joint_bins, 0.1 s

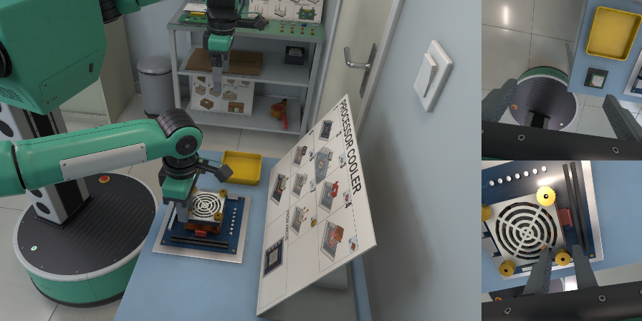R joints 93 44 -96 95 -89 86 -141, 627 -242 78, 1 -1 -100, 20 -98 1, 27. L joints 107 30 -92 100 106 -94 85, 560 94 225, -1 0 -100, 26 -97 0, 110. Torso joints 520. Camera 909 -685 675, -26 71 -66, 93 37 4

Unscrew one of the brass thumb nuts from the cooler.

130 128 125 128 129 127 174 62 128 128 128 128 128 128 128 255 128
